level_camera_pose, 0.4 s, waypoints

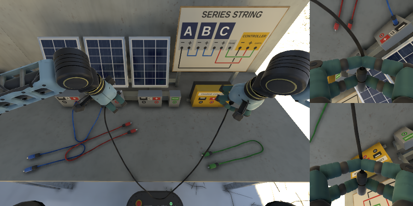R 272 363 287, 4 93 37, -83 -18 53, 0, tips 19 -4 106, 19 5 106, -19 12 108, -19 -12 107. L -155 365 312, 8 92 40, -71 -23 67, 0, tips 19 5 106, 19 -5 106, -19 -12 107, -19 12 108. Base. Head 0 51. Camera 1460, 0 78 63, 100 0 0
R568591322504593537417482553000t500500500i500500500m500500500r500500500 L461591328508592540429477567000t500500500i500500500m500500500r500500500 B500500500 E500500

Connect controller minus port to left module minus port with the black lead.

R566600327503594535405492531000t500515485i500479476m500476473r500523474 L424600331495593536410480540000t500485485i500521476m500523474r500476473
